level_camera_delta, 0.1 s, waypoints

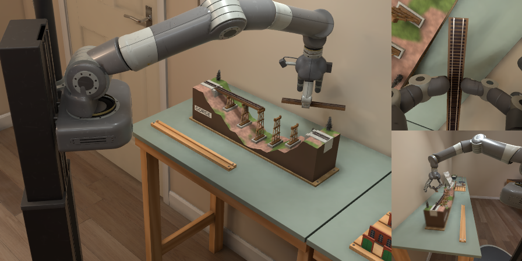R 376 894 1642, 1 100 6, 24 -6 97, 14, tips 0 -22 158, 30 94 176, 0 16 160, -30 98 175. Base. Camera 1048, 0 52 85, 100 -1 0

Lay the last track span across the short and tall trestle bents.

R483485486500514501486t500506497i500500500m500491495r500498501 B501500500
